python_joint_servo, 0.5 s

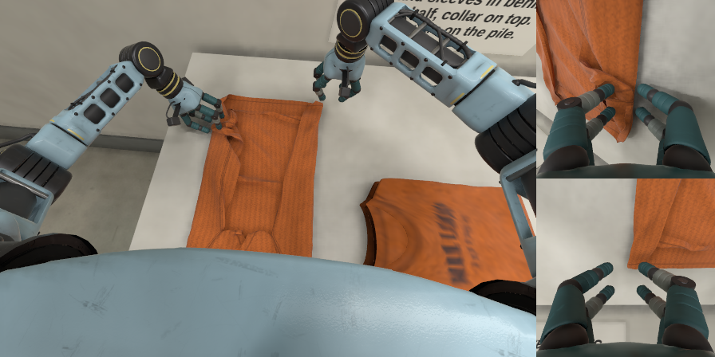R joints 70 23 -72 76 62 -88 -42, 582 -110 916, 17 0 -98, 0 100 0, 32, tips 19 -24 131, 19 24 131, -19 24 131, -19 -24 131. L joints 37 40 -40 79 80 -80 -72, 516 202 832, 0 -50 -87, 1 86 -50, 29, tips 19 23 131, 19 -22 131, -19 -22 131, -19 23 131. Torso joints 716. Base. Head 6 66. Camera 114 7 1392, 40 4 -91, 10 -99 0
right.servo_j([1.220, 0.410, -1.262, 1.320, 1.085, -1.528, -0.728])
right.gripper.move(0.032)
right.move_thumb(0.019, -0.024, 0.131)
right.move_index(0.019, 0.024, 0.131)
right.move_middle(-0.019, 0.024, 0.131)
right.move_ring(-0.019, -0.024, 0.131)
left.servo_j([0.649, 0.704, -0.705, 1.373, 1.397, -1.392, -1.256])
left.gripper.move(0.029)
left.move_thumb(0.019, 0.023, 0.131)
left.move_index(0.019, -0.022, 0.131)
left.move_middle(-0.019, -0.022, 0.131)
left.move_ring(-0.019, 0.023, 0.131)
torso.move(0.716)
base.move(0.000, 0.000, 0.000)
head.move(0.101, 1.151)

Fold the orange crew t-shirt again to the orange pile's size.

right.move_thumb(0.019, -0.023, 0.131)
left.gripper.move(0.014)
left.move_thumb(0.019, 0.015, 0.131)
left.move_index(0.019, -0.013, 0.131)
left.move_middle(-0.019, -0.014, 0.131)
left.move_ring(-0.019, 0.015, 0.131)
head.move(0.101, 1.150)
